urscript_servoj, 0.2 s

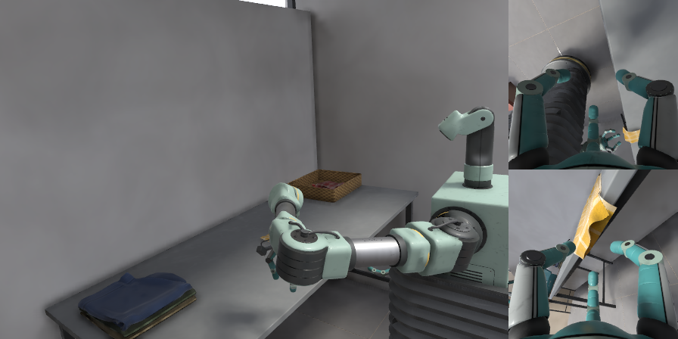R joints -29 25 -4 126 -165 7 4, 399 -226 758, 95 30 -7, -8 2 -100, 60, tips 0 -38 147, 33 19 147, -33 19 147. L joints 105 59 -94 115 -118 116 28, 427 301 937, 0 0 -100, 98 18 0, 76, tips 0 46 147, 40 -23 147, -41 -23 147. Torso joints 269. Base. Camera -118 1079 1492, 62 -75 -24, -78 -62 -8
servoj([-0.5144, 0.4412, -0.0701, 2.1933, -2.8789, 0.1180, 0.0659]) # right
rq_move(147) # right
set_thumb([0.000, -0.038, 0.147]) # right
set_index([0.033, 0.019, 0.147]) # right
set_middle([-0.033, 0.019, 0.147]) # right
servoj([1.8324, 1.0333, -1.6464, 2.0143, -2.0589, 2.0178, 0.4879]) # left
rq_move(118) # left
set_thumb([0.000, 0.046, 0.147]) # left
set_index([0.040, -0.023, 0.147]) # left
set_middle([-0.041, -0.023, 0.147]) # left
set_torso([0.269])
set_base([0.000, 0.000, 0.0000])

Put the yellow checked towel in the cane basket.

servoj([-0.5131, 0.3656, -0.0650, 2.1622, -2.8863, 0.0670, 0.0222]) # right
set_middle([-0.040, -0.023, 0.147]) # left
set_base([0.000, 0.000, -0.0001])
